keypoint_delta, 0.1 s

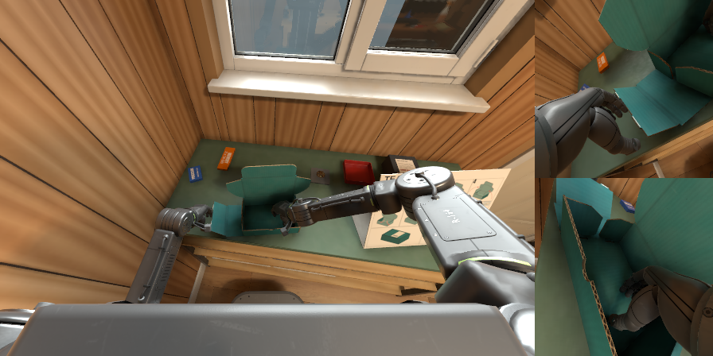R 51 703 308, 3 100 -5, -62 6 78, 39, tips 12 14 104, 18 66 106, 4 66 105, -10 65 102, -23 67 92. L -226 655 274, 4 99 -11, -4 -10 -99, 47, tips 12 -10 104, 19 -69 105, 4 -69 106, -10 -69 102, -23 -71 92. Base. Head 0 54. Camera 720, 0 81 59, 100 0 0

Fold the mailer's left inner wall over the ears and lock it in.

R499511500508497491502501499t500500500i500505500m500506502l500500500 L473514500500500494501502503t500500500i500499500m500500500r500500500 B500500500 E500500
